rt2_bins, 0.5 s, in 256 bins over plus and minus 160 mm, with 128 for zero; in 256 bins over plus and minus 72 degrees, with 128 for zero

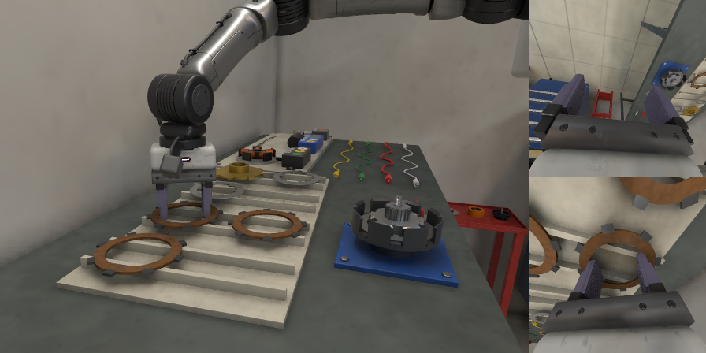R 340 -692 34, 0 0 -100, 51 -86 0, 55. L 446 -51 342, 0 0 -100, 0 -100 0, 94. Base. Camera 851 -408 249, -92 -27 -27, -29 96 2

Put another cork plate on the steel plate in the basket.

0 128 132 165 128 128 128 95 128 128 128 128 128 128 0 128 128 128
